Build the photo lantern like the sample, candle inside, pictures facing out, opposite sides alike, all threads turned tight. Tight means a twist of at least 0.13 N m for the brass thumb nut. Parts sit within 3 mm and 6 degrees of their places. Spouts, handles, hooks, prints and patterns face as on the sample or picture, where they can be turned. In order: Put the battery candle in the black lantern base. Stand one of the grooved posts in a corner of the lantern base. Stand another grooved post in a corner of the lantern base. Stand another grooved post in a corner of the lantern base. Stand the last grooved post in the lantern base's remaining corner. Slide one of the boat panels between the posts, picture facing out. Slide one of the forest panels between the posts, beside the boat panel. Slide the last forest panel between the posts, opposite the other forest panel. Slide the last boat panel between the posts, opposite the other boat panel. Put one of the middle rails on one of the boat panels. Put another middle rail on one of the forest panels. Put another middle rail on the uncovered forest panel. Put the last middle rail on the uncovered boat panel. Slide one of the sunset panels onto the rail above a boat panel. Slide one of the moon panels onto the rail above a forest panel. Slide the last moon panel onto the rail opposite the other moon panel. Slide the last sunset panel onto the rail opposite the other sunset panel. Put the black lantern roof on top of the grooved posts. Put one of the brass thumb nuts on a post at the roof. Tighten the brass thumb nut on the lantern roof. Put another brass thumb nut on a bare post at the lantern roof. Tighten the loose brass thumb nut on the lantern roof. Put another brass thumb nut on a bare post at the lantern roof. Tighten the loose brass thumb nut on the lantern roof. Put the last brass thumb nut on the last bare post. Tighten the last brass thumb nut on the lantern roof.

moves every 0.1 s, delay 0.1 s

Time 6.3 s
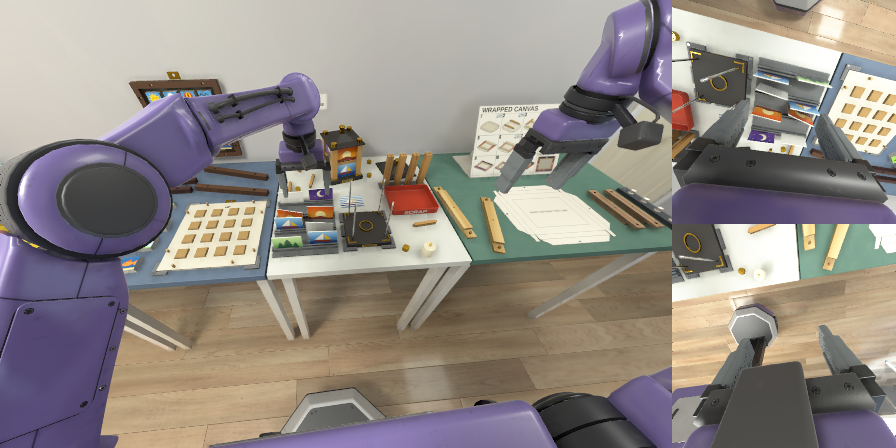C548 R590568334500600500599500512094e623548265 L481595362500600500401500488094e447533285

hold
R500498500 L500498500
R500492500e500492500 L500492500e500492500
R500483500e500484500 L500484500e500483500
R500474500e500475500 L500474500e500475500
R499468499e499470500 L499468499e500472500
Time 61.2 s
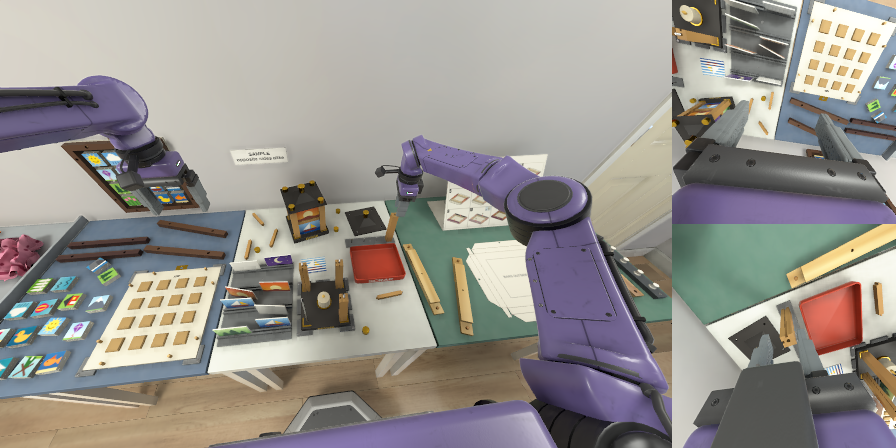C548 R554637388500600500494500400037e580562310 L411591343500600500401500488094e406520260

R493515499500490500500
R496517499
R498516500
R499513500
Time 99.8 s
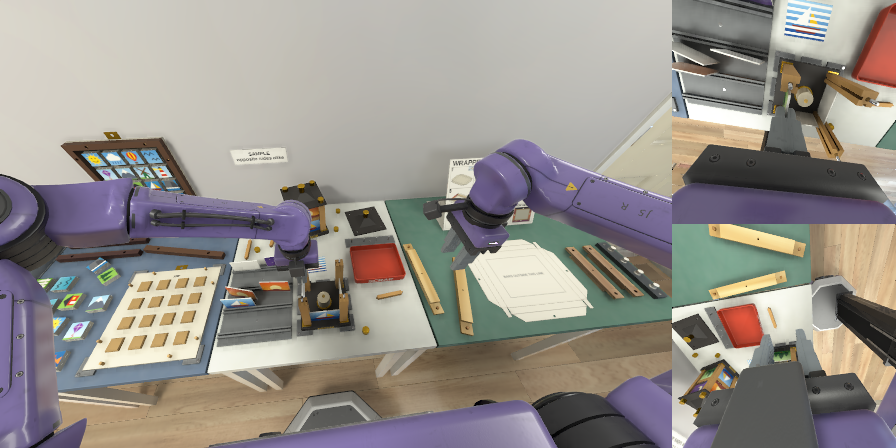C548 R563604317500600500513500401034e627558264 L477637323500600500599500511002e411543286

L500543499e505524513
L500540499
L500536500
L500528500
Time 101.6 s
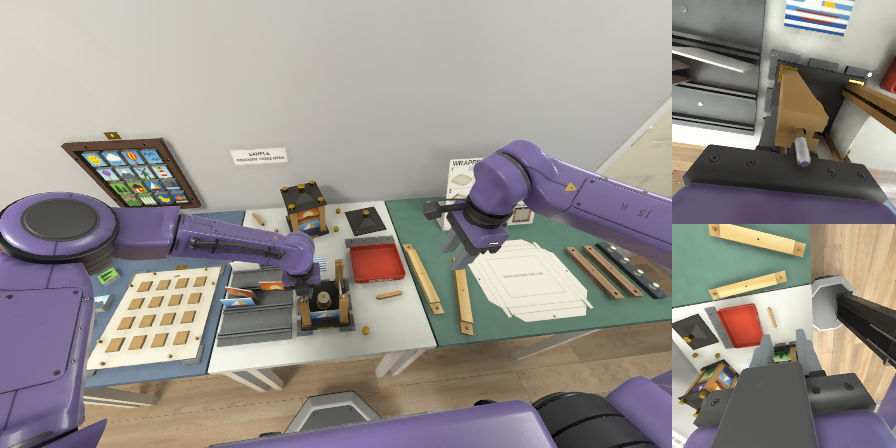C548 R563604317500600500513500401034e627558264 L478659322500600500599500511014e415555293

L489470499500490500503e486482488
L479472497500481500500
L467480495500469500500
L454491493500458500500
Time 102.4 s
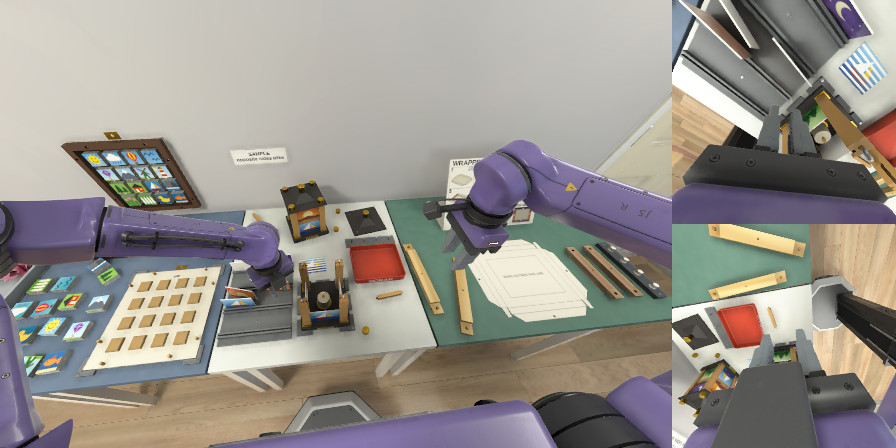C548 R563604317500600500513500401034e627558264 L458648320500600500573500568017e401543281

L443506491500446500500e477490473
L448506492500451500500e480493476
L458505494499461500500e485496481
L471504496499473501500e492497488
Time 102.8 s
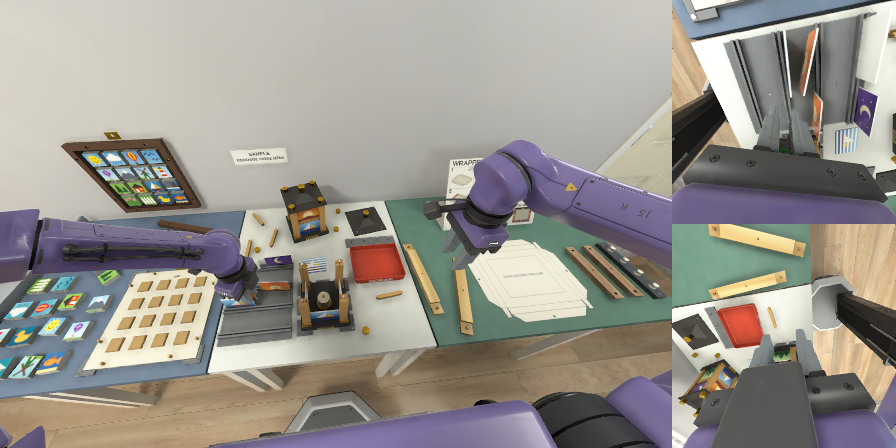C548 R563604317500600500513500401034e627558265 L438650316501600501517499598017e393540271

L483502497499484501500
hold
hold
hold
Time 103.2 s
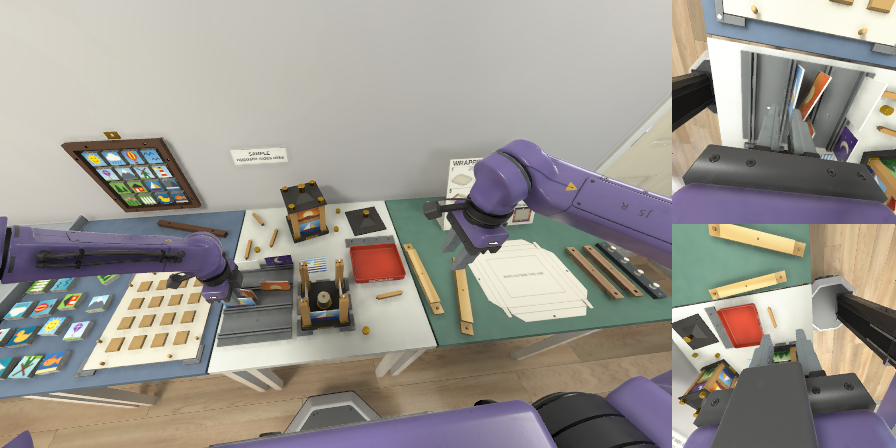C548 R563604317500600500513500401034e627558264 L430651315500600500492500600017e391539268

hold
hold
L497503502
L494506504
L490512507
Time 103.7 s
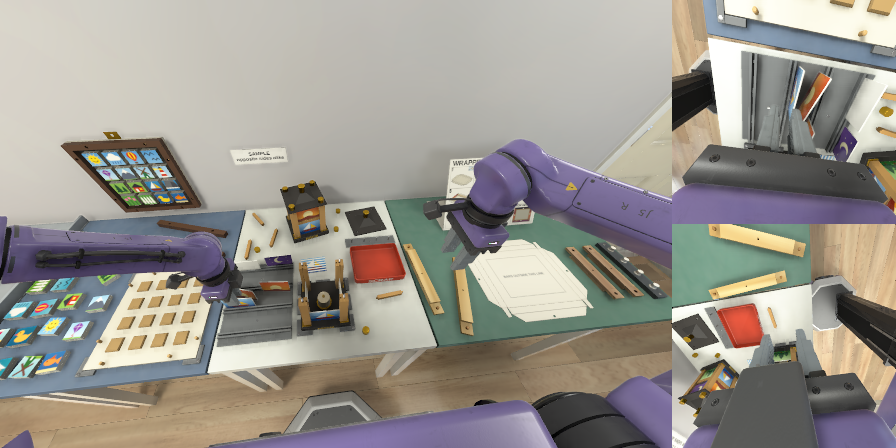C548 R563604317500600500513500401034e627558264 L430651315500600500492500600017e391539268

L487516509
L487519509500501500500
L489520507
L494519504
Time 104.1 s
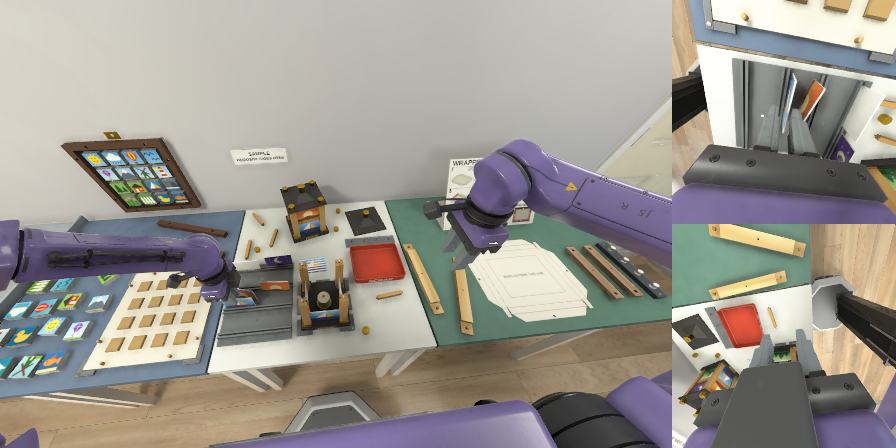C548 R563604317500600500513500401034e627558264 L426656318500600500492500600017e390542270

L498516502
L500511501501500500500
L500507500
hold
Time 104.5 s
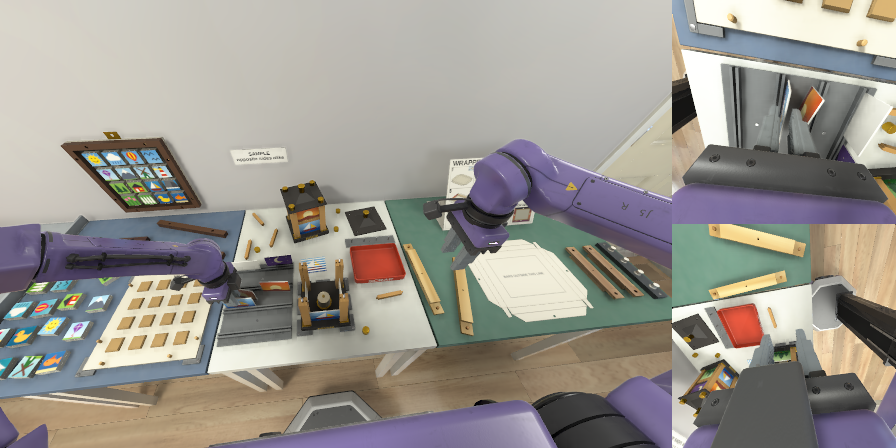C548 R563604317500600500513500401034e627558264 L425661319500600500493500600017e390545273

hold
hold
L500500500500500500483
hold
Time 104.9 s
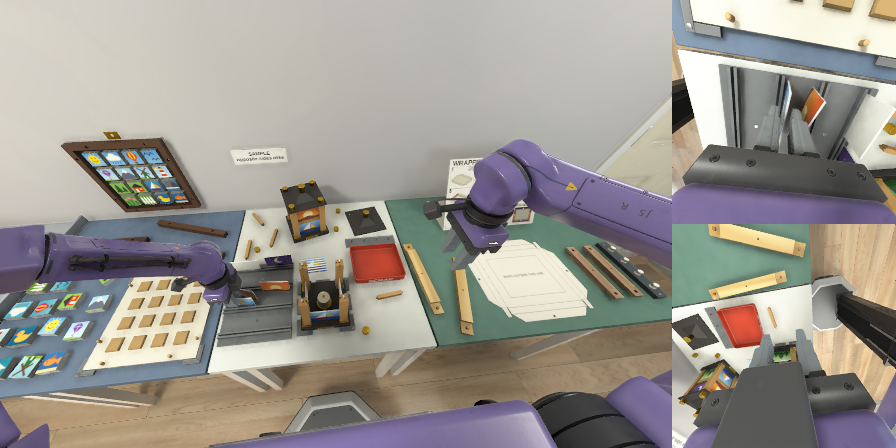C548 R563604317500600500513500401034e627558264 L425662319500600500493500600017e390546273

hold
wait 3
L500495500
L501489500500501500500
L504477501500505500500
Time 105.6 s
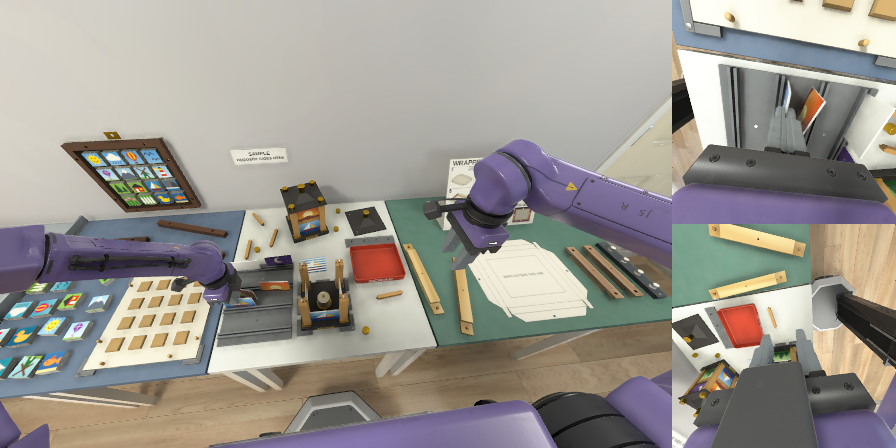C548 R563604317500600500513500401034e627558264 L425662319500600500493500600002e390546273

L509467502500512500500e495489487
L517457504500523500500e495488486
L525452505500534500500e498489489
L533453508500545500500e503492496
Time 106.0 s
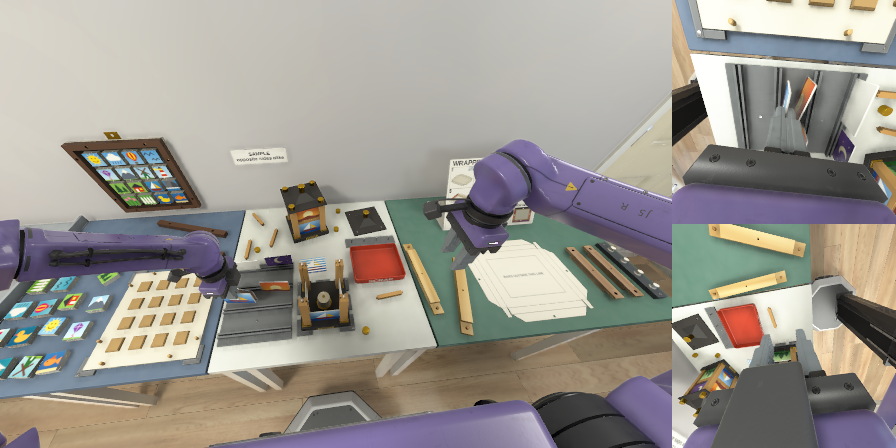C548 R563604317500600500513500401034e627558264 L427652320500600500505500600002e389542269

L538457509500551500500e507495503
L541463510499554500500e509499509
L541467510500555500500e511501513
L541470510500555500500e512503515
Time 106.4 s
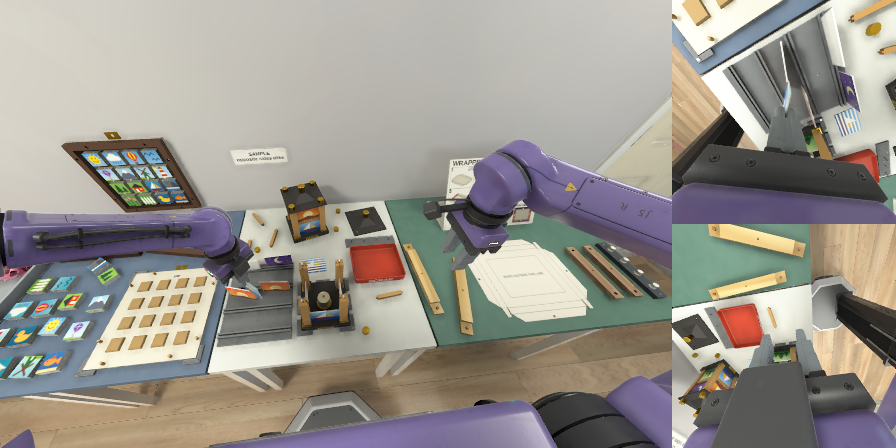C548 R563604317500600500513500401034e627558265 L439637322500600500557500582002e391540269

L541471509500556500500
L541471509500556500500
L541471509500556499500
L541472510500555499500
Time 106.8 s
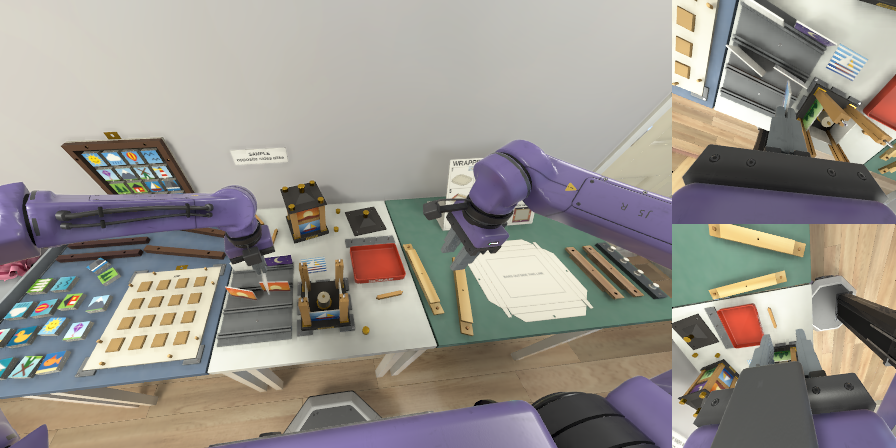C548 R563604317500600500513500401034e627558264 L453627326499600500596501529002e396540274

L541473510500555499500e519508520
L541478510500555500500e521510521
L541483510500555500500e522513522
L541490510500555500500e525515523
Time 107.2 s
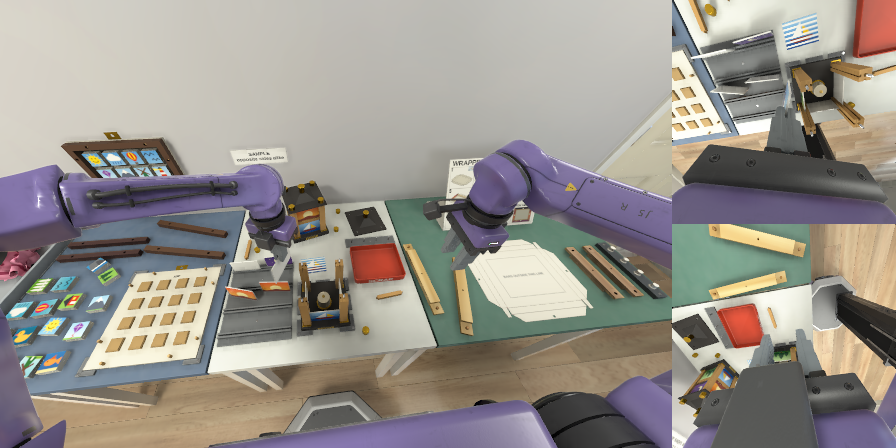C548 R563604317500600500513500401034e627558265 L467618329500600500594500465002e402542281

L541495510500555500500e526518523
L539499509500554499500
L537502509500551499500
L530506507500542499500
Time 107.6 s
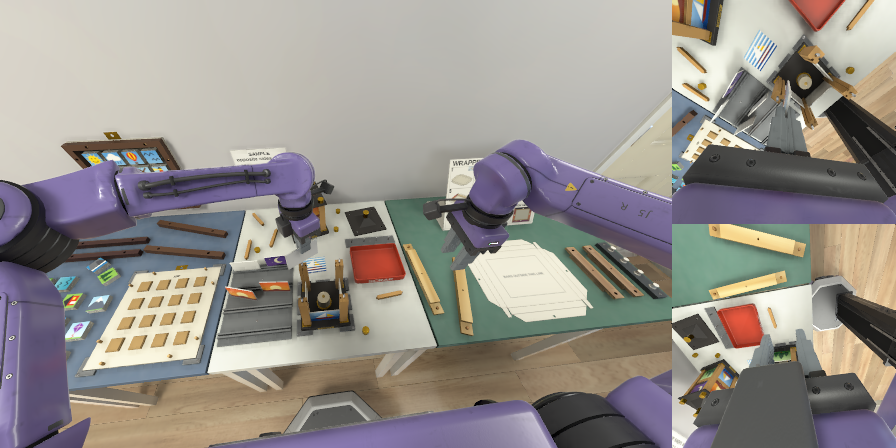C548 R563604317500600500513500401034e627558264 L481615333499600500553500415002e411547289

L523510505501532500500
L514514503501519500500
L507515501500510500500
L502514500
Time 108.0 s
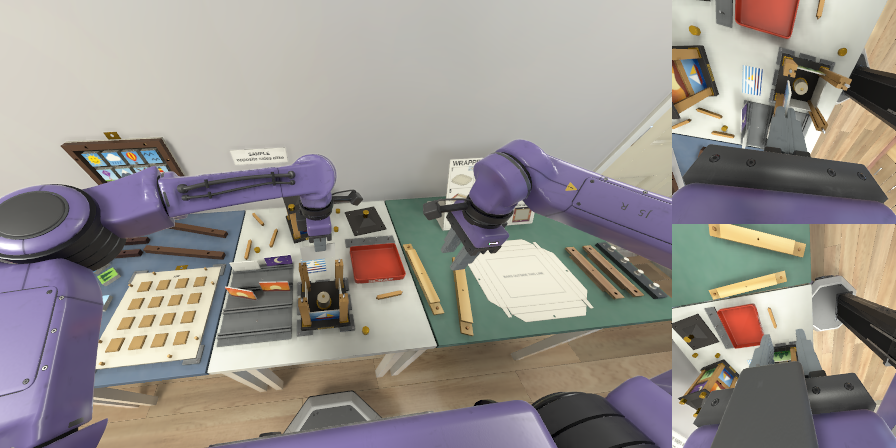C548 R563604317500600500513500401034e627558264 L490618335500600500513500401002e418553293

L500510500
hold
hold
hold
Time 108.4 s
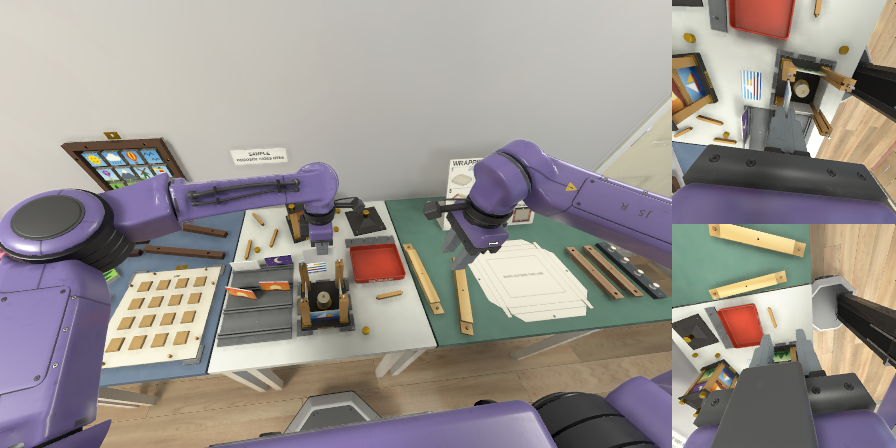C548 R563604317500600500513500401034e627558264 L491622335500600500510500401002e419555294

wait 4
L500501500
L500504500
L499506499
L499507499
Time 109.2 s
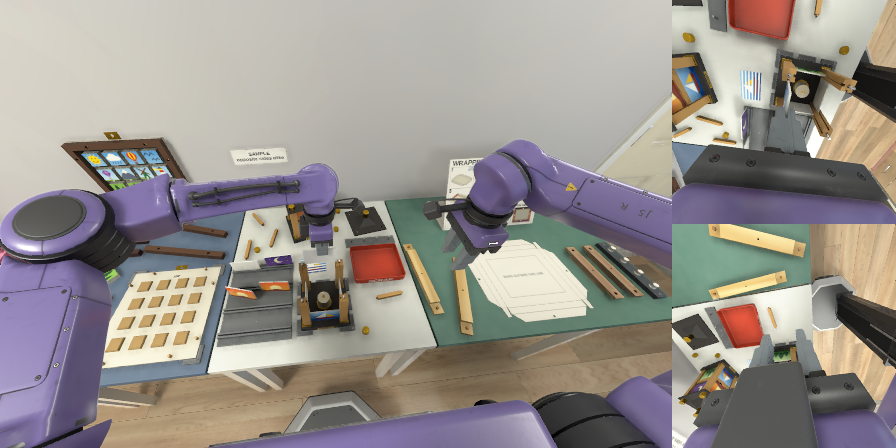C548 R563604317500600500513500401034e627558265 L491623335500600500510500401002e418555294

L499507500
L500507500
L500506500
hold
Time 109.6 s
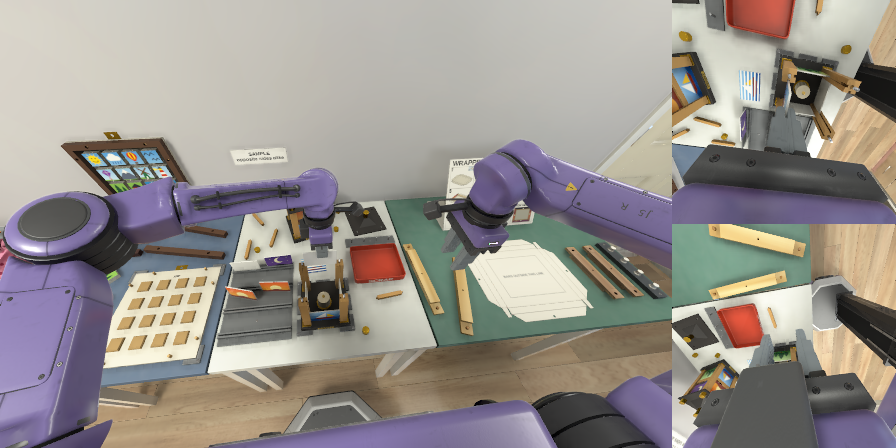C548 R563604317500600500513500401034e627558264 L491625335500600500510500401002e418557294

hold
L500500500
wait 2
L500505500e498506501
L500511500
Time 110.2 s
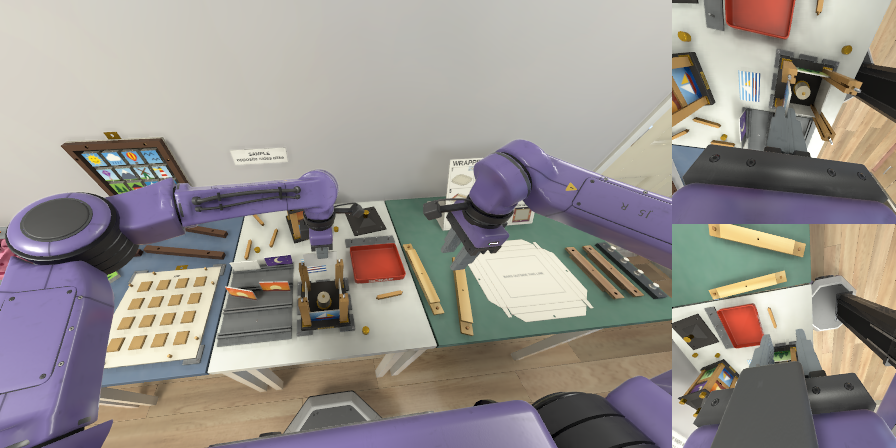C548 R563604317500600500513500401034e627558264 L491626335500600500510500401002e418557295

L500522500
L500531500501500500500
L500539500
L500542500
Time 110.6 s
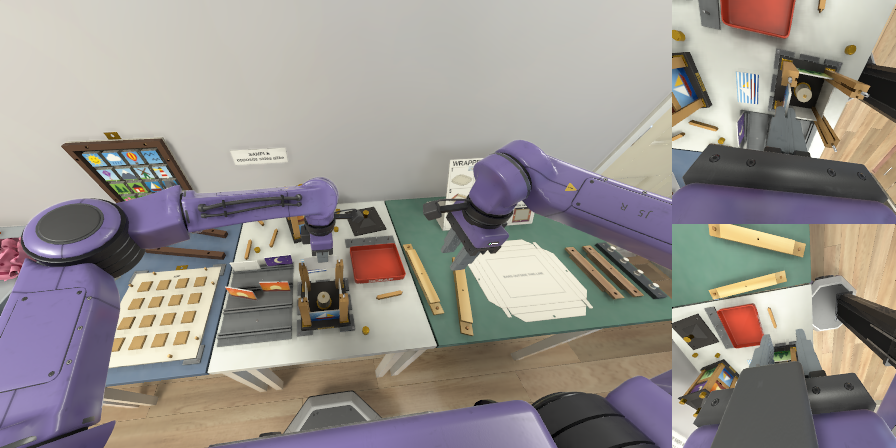C548 R563604317500600500513500401034e627558265 L491632335500600500510500401002e418561296

L500543500e502524504
L500542500e503526504
L500540500
L499536500
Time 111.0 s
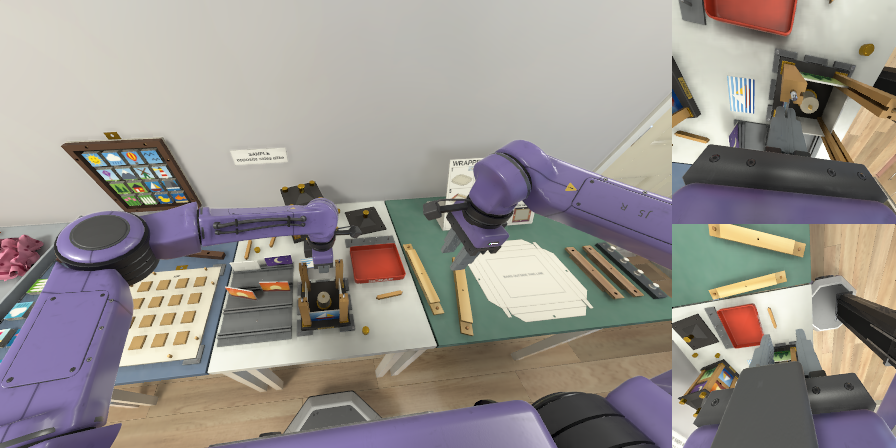C548 R563604317500600500513500401034e627558264 L491646335500600500510500401002e419568297

L500528500
L500521499
L500513499
L500508500e499507500
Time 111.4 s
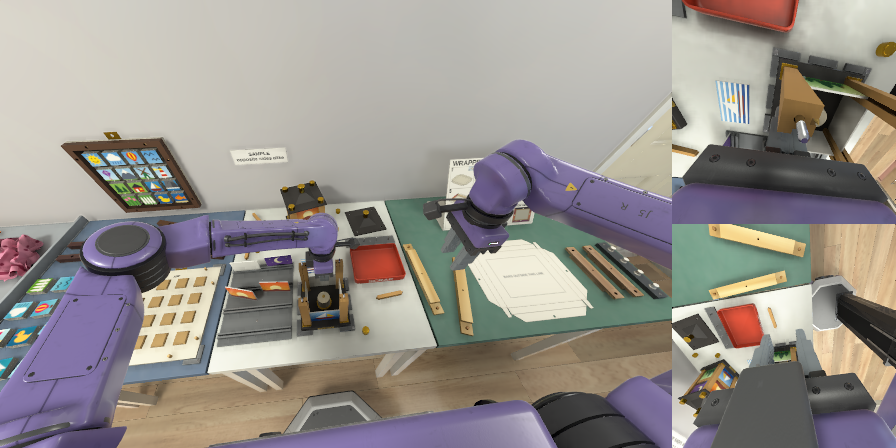C548 R563604317500600500513500401034e627558264 L491657335500600500510500401002e421574298

Le499505500
hold
hold
hold
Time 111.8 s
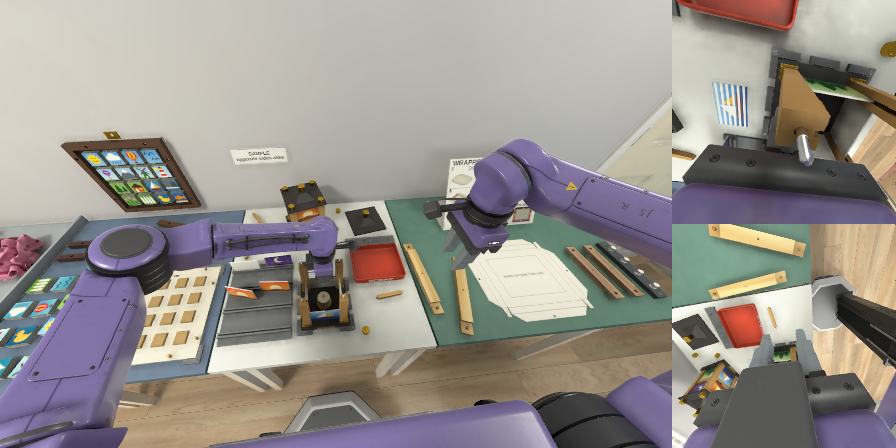C548 R563603317500600500513500401034e627558265 L491659335500600500510500401002e421576298

R499506502 L500500500500500500512
R497513504500500500493
R493528508500499500500 L500496500
R489541512 L499489500
R486555515500498500500 L498475500500499500500
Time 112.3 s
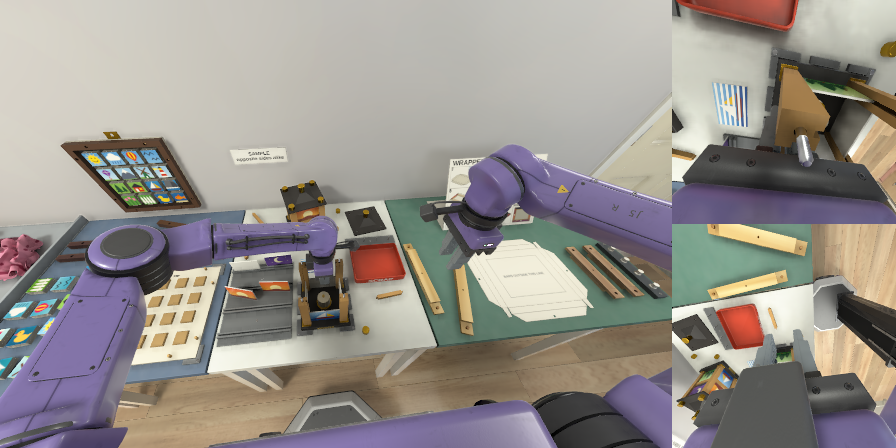C548 R562607318500600500513500401027e627557266 L491659335500600500510500401014e421576298

R484563518500497501500 L495462499500497500500
R483569519501497501500 L490447498500493500500e486470494
R482570520501497501500 L484438497500488500500e480466490
R481571520501497500500 L474436495499480500500
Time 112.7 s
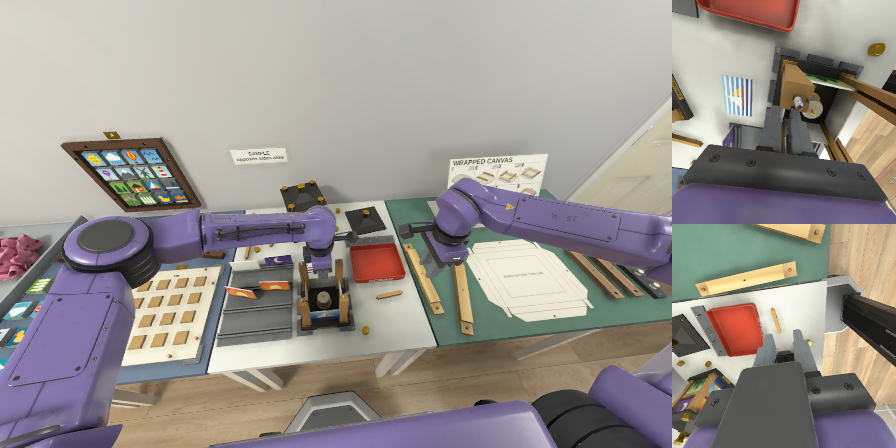C548 R557627324500600499516499401027e622556275 L489648334500600501513501401014e418569297

R481570520501497500500 L463440493499472500500
R483565519501497501500 L450450490499462500500
R485557516501498501500 L439459488499455500500
R489542512501498501500 L431467486499448500500
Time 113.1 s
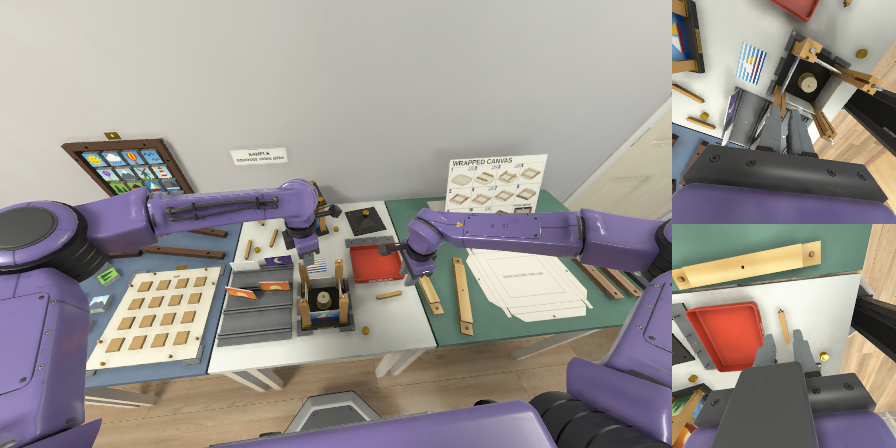C548 R551652331501600499519499402027e613559289 L478628332500600501541500409014e407556290

R492528508 L427471486499445500500e452478453
R496514505 L425473485499443500500e454484449
R498506502 L424474485499443501500e457489447
L424474485499443501500
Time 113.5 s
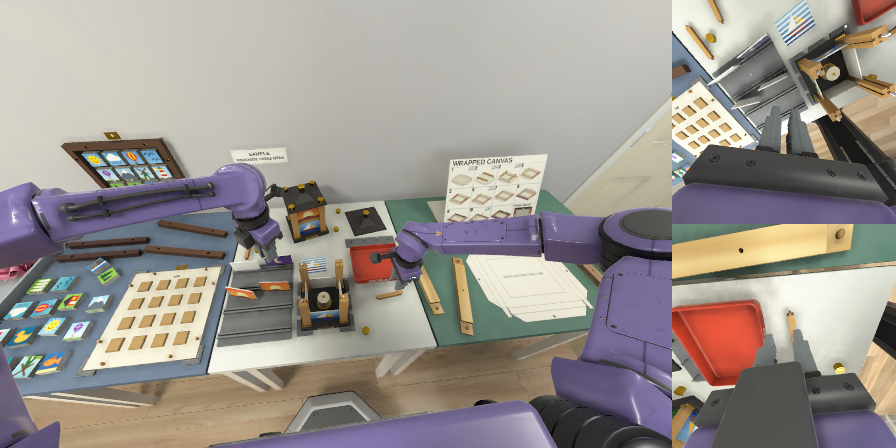C548 R548663334500600500521500402027e608564296 L455617328501600501587500450014e391547274

L425475485499443501500
L431477486499447500500
L439479488499453500500
L453484491499465501500
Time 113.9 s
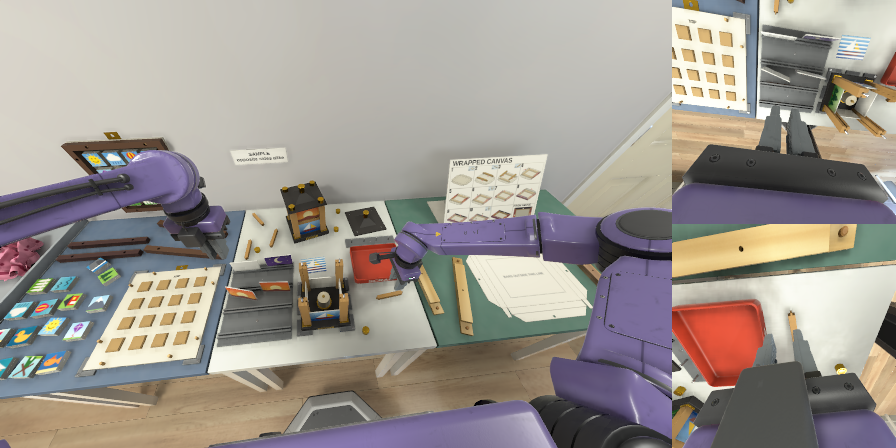C548 R547664334500600500521500402027e607564296 L430608323501600501599499513014e379545256

L468490494499476501500
L483495497499487501500
hold
hold
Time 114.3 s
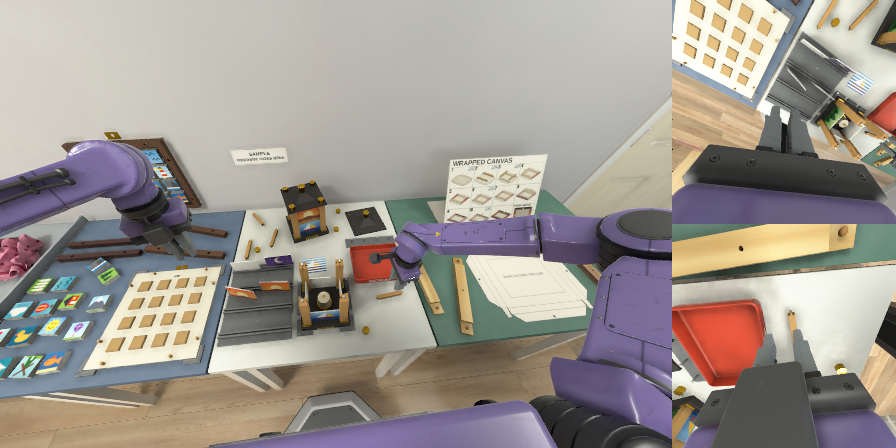C548 R548664334500600500521500402027e608564296 L417604321501600500589499545014e375546248

hold
R498502498
R495506495
R491511491
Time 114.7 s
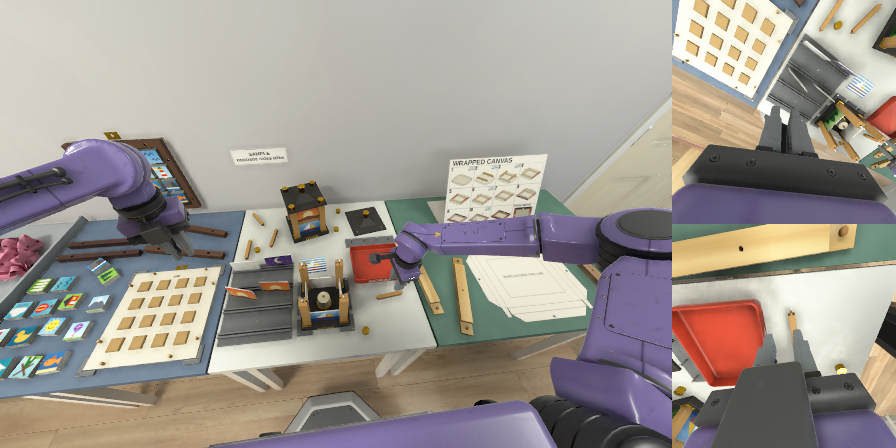C548 R547664334500600500521500402027e607564296 L416604320500600500588500547014e375546247

R488516488
R488519488500499500500
R490521489
R493518493
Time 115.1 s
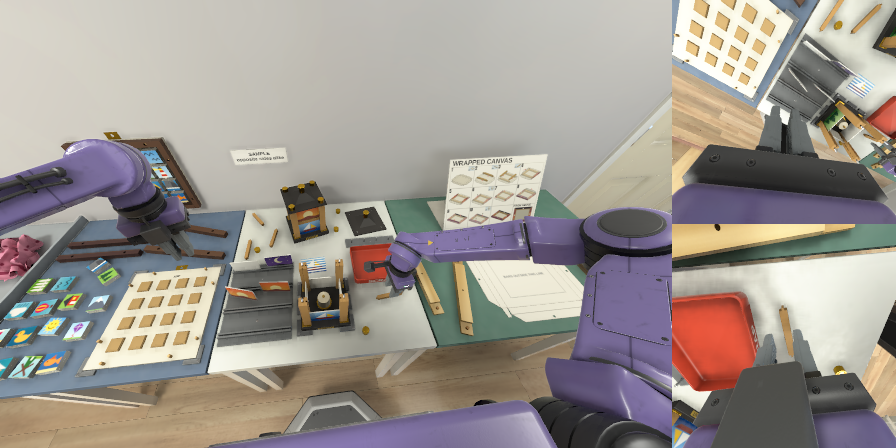C548 R544669330500600500521500402027e605566298 L416604320500600500588500547014e375546247

R497516497
R499511499
R500507500
R500503500
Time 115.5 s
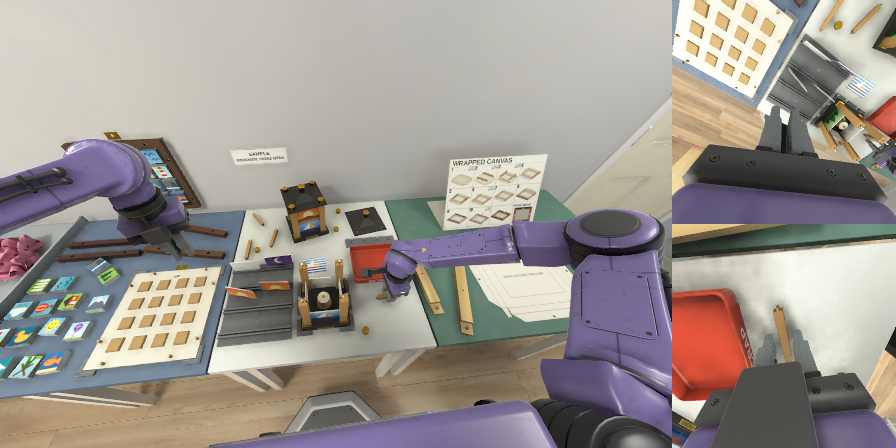C548 R542675329500600500522500402027e603569300 L416604320500600500588500547014e375546247

hold
hold
R500500500500500500473
hold
hold
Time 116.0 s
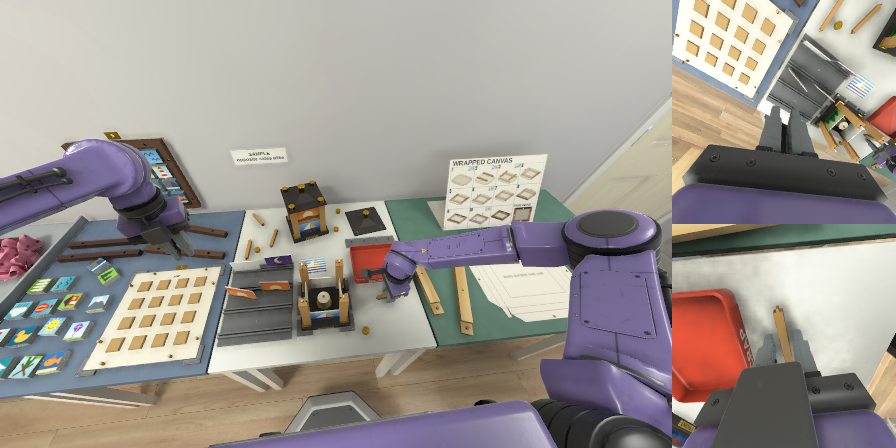C548 R542675329500600500522500402018e603569301 L416604320500600500588500547014e375546247

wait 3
R500496500
R499490500
R494478500
R488467501500501500500
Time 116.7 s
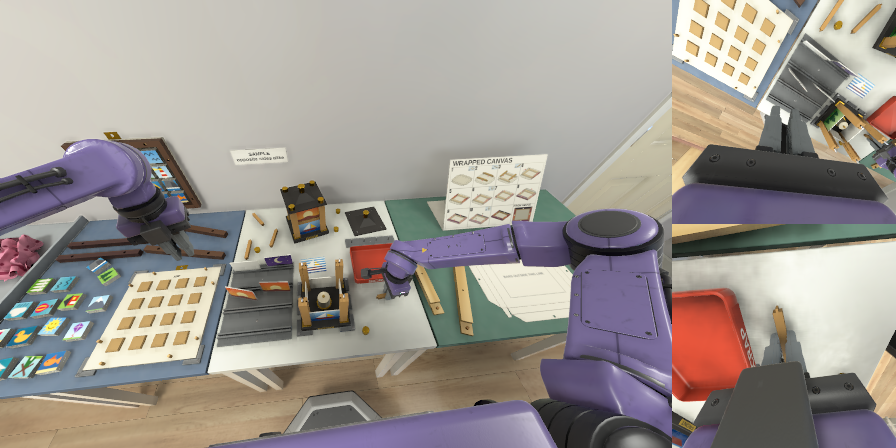C548 R542674329500600500522500402010e603569300 L416604320500600500588500547014e375546247

R479455502
R472449502500502500500
R467445503500502500500
R465445503
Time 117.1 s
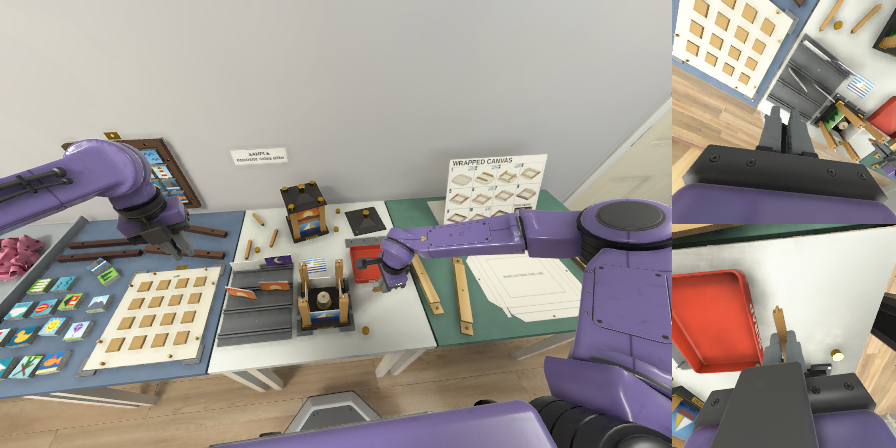C548 R536661330500600500521500402010e602562300 L416604320500600500588500547014e375546247

R464444504500502500500
R463445504500502500500
R461448504500503500500
R457453503499503500500
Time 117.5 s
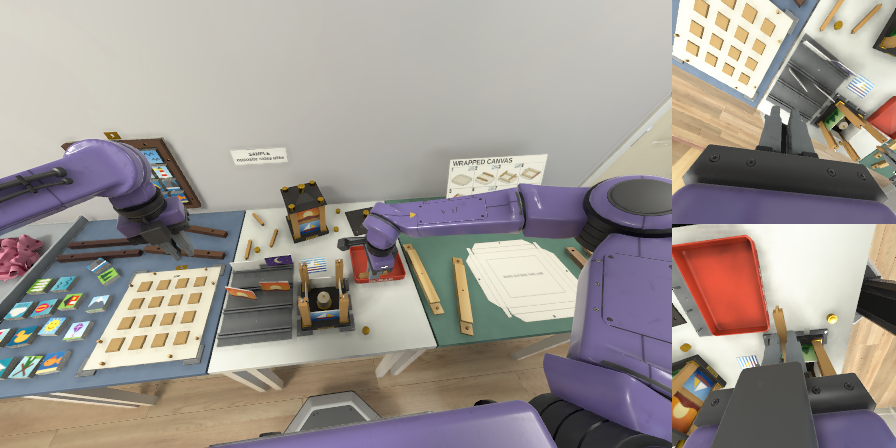C548 R524642331500600501518501402010e596554301 L416604320500600500588500547014e375546247

R451463504499503500500
R446473505500503500500
R442486506500503500500
R443495506500503501500
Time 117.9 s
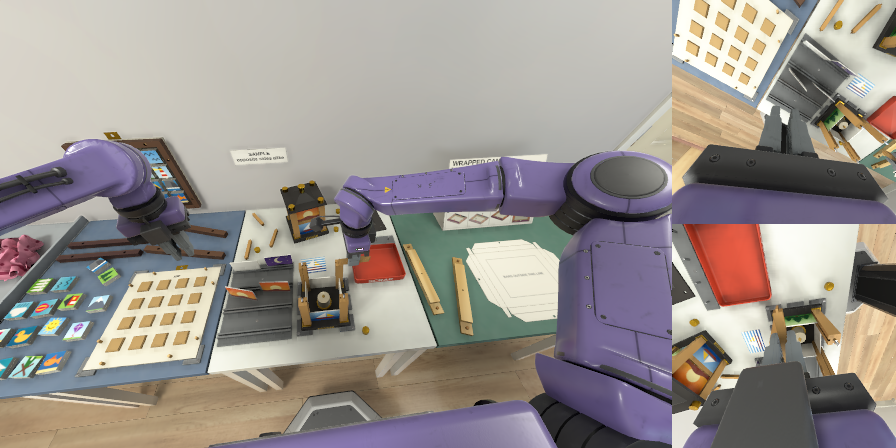C548 R508628332500600500515500401010e583548305 L416604321500600500588500547014e375546248

R451504505500503501500
R463510503
R478515502
R490517501
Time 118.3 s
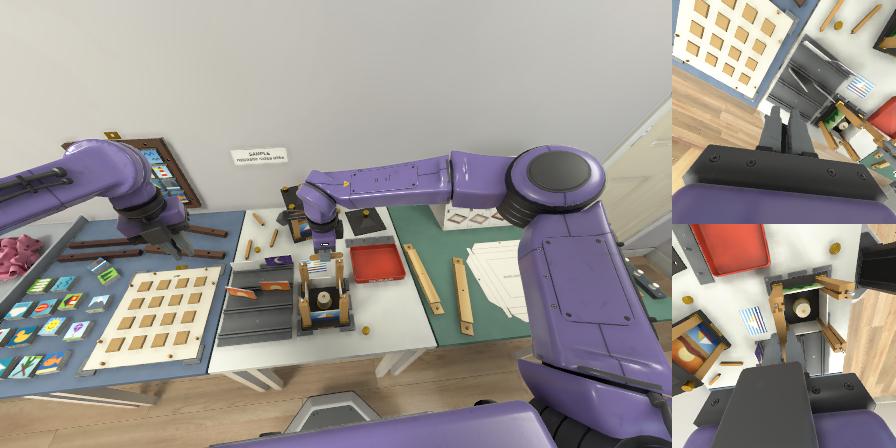C548 R491628334501600499511499401010e568549309 L416604320500600500588500547014e375546247

R497514501
R500510501
hold
R500503500
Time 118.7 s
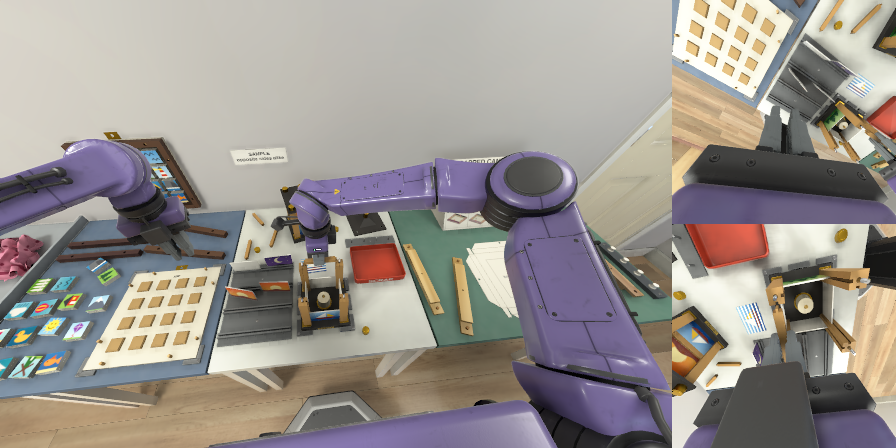C548 R488632334500600500511500401010e564552310 L416604320500600500588500547014e375546247

hold
hold
hold
hold
hold
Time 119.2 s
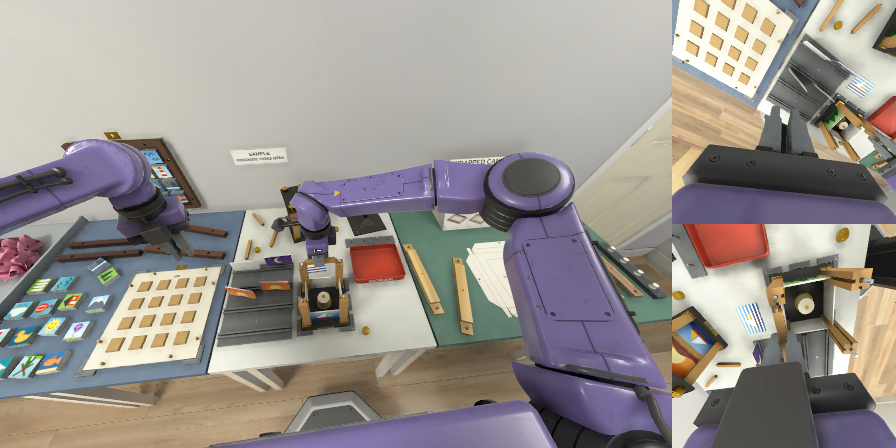C548 R488633334500600500511500401010e564552310 L416604320500600500588500547014e375546247

R501501500500501498500
R503503500501501495500
R503505501501501492500
R502506501
R499506500
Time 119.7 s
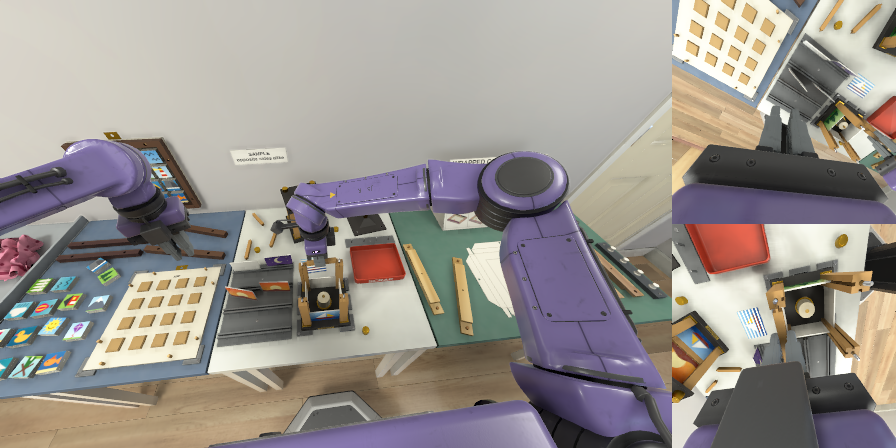C548 R489634335506600501510500401010e562552310 L416604320500600500588500547014e375546247

R498506499
R498507499
R498506500
R499505500
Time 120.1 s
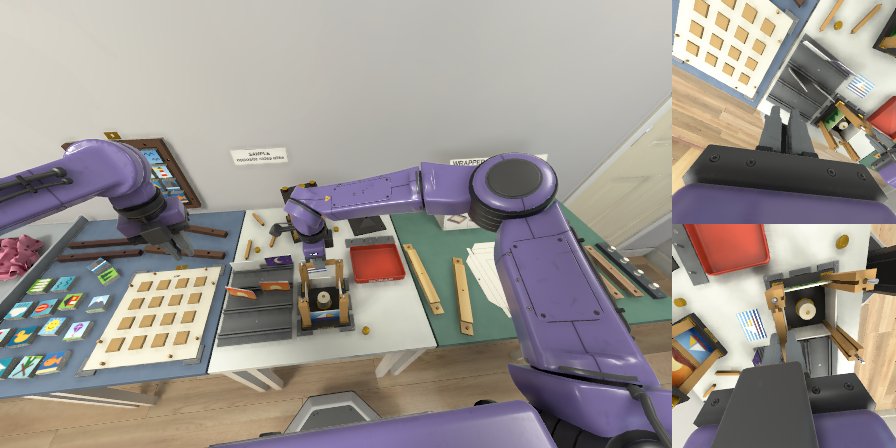C548 R488637334507600501510500401010e560552310 L416604320500600500588500547014e375546247

R500503500
R501502500
hold
hold
